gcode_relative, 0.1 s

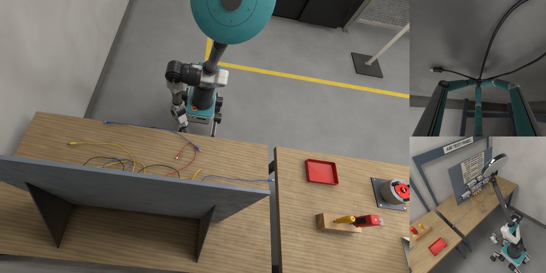R 466 -225 43, 25 -68 -69, 95 2 32, 11, tips 0 -8 200, 7 11 198, -12 9 199. Base. Camera 1122 -71 1964, -45 7 -89, -10 99 13

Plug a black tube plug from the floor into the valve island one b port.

G91 G1 X1.1 Y-7.4 Z16.5 A-2.9 B-0.7 C1.0 S0.1
